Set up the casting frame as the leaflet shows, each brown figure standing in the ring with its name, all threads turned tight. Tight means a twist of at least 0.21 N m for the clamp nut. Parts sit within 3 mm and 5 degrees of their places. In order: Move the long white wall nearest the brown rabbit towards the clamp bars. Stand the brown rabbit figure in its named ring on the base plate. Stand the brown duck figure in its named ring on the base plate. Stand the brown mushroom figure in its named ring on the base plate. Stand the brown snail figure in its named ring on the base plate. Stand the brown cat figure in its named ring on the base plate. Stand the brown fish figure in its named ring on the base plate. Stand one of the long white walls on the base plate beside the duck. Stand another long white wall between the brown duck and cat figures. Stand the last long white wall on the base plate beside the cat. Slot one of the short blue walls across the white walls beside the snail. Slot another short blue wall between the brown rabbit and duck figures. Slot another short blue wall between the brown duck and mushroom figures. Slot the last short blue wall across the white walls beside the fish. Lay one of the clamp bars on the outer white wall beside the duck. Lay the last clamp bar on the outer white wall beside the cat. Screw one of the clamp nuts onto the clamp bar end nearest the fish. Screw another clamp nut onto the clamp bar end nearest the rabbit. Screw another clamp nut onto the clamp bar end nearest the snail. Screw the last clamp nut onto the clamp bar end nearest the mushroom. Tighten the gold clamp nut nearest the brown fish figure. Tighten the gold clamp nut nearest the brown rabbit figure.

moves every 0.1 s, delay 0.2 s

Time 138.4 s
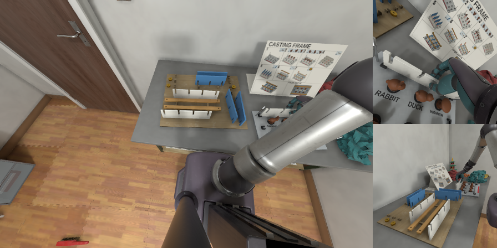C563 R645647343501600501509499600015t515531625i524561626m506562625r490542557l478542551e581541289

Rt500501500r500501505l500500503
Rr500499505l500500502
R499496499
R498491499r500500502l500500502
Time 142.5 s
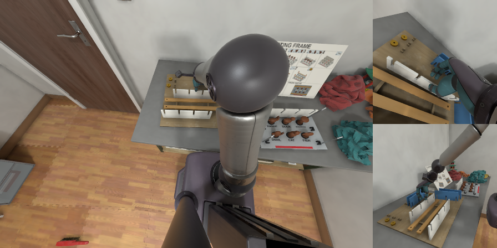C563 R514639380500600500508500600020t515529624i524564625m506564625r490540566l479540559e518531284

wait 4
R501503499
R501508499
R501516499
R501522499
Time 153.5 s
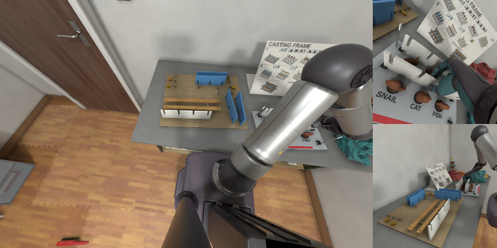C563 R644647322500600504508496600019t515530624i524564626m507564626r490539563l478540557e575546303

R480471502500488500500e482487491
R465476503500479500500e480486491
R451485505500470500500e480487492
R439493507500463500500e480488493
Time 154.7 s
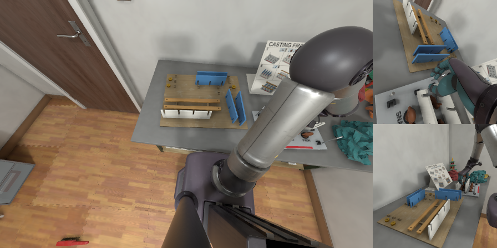C563 R602637329498600502428497569020t514529624i524564626m507564626r490540566l479539559e557535296

R427499508499455500500
R427500508500455500500
R427500508500455500500e475497495
R427500507500455500500e475498497
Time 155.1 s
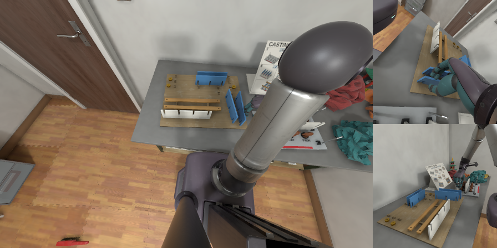C563 R579637332498600501403498526020t514529624i524564626m507564626r490540566l479539559e549532293

R427499507500455500500e476499499
R428499507500456500500e477500501
R428499508500456500500
R428500508500456500500
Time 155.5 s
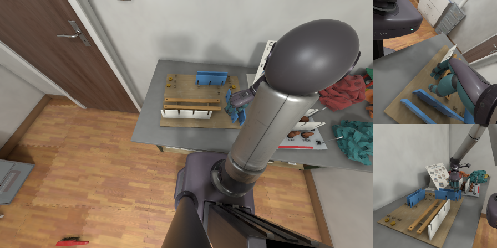C563 R557637335499600500403499477020t514529624i524564626m507564626r490540566l479539559e542531291

R427500508500455500500
R427500507501455500500
R427500507501455500500
R428499507501456500500e469511515
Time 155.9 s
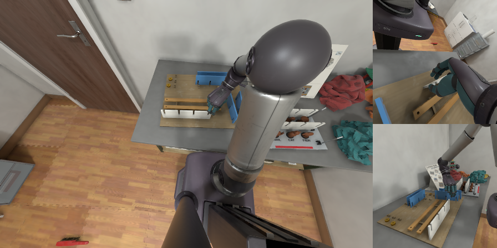C563 R534637338500600499425499434020t514529624i524564626m507564626r490540566l479539559e535532293

R431499507500458500500e467514516
R439500506501463500500
R450501505501469500500
R465504503501478500500
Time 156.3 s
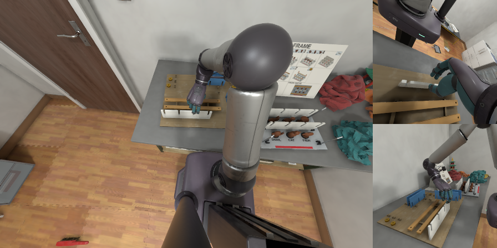C563 R511638341500600500464500407020t514529624i524564626m507564626r490540566l479539559e526535298

R479508502500486500500
R490507500
hold
R499501499
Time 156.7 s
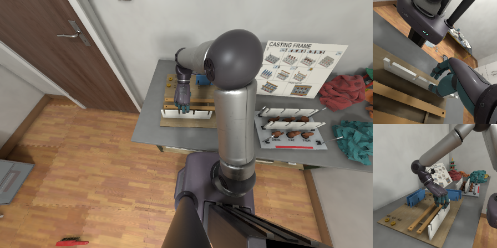C563 R498639343501600500492500400020t514529624i524564626m507564626r490540566l479539559e520539301

hold
hold
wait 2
R502499499
hold
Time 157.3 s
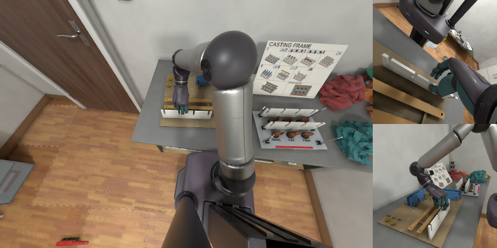C563 R497640343501600500495500400020t514529624i524564626m507564626r490540566l479539559e519540302

hold
R502500499
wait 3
R501502499
R502506498500500501500
R503514498
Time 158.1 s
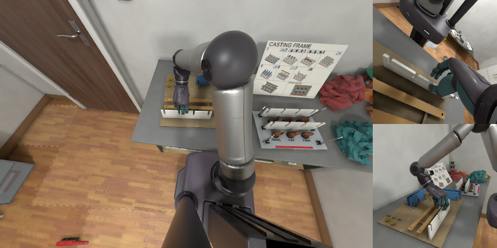C563 R497640343501600500495500400020t514529624i524564626m507564626r490540566l479539559e519540302

R503520498
R502521498
R501517498
R500510499
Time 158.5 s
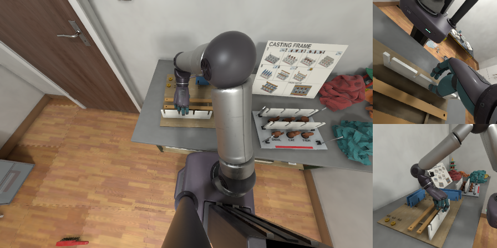C563 R498644343500600500495500400020t514529624i524564626m507564626r490540566l479539559e519541304

hold
hold
R501500499t501506500i500493500m500494500
hold
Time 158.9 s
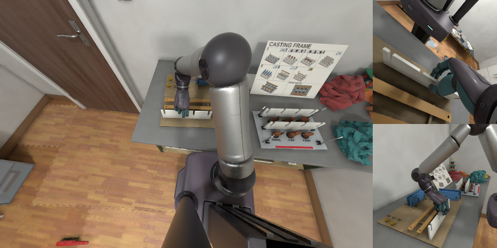C563 R498648343500600500494500400020t514529624i524564626m507564626r490540566l479539559e518542306

Ri500493500m500494500
Rt500505500i500493499m499494500
Rt500505500i500493500m500494500
Rt500501500m500494500
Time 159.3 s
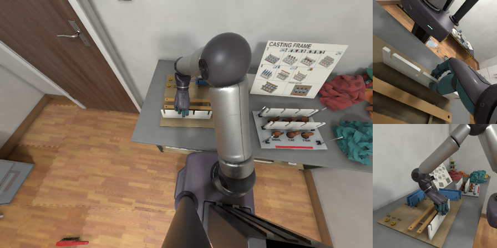C563 R498648343500600500495500400009t515534625i524558626m507558626r490540566l479539559e518542306

Rt500504498i499497498m500498498
Rt501510496i498496497m499497497r500500498l500500499
Rt501517494i498496497m499497497r500500497l500500497
Ri499494497m499495497l501500497
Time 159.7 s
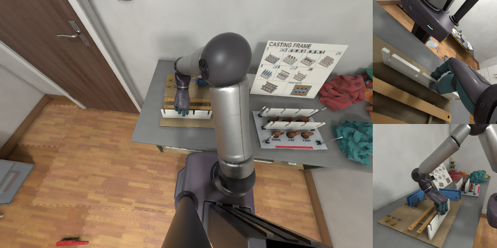C563 R498648343500600500495500400005t515533625i524553627m507554626r490540566l479539559e518542306

Rt502513496r500500497
Ri499492497r500500497l501501497
hold
Rr500500497
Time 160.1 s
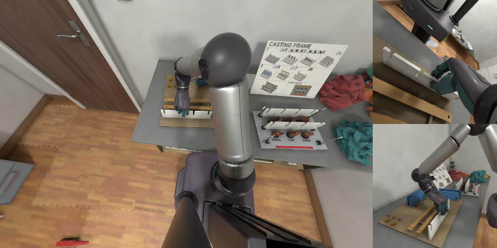C563 R498648343500600500495500400003t515537624i524555625m506555625r490540563l479539557e518542306

Rt501513496r500500497l500500498
hold
hold
R501493499r499501498l500501498
